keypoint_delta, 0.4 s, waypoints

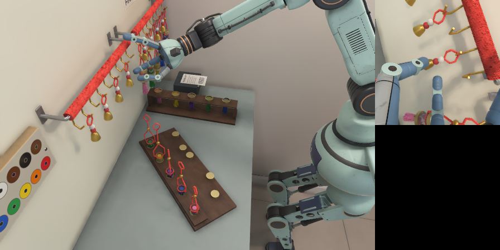R -150 448 710, -87 30 -39, -49 -46 74, 91, tips 0 -24 147, 97 55 127, -21 12 147. Base. Camera 1564, 0 69 72, 100 0 0

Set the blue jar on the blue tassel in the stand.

R540499518498498502502502496t500500500i501501499m500500500
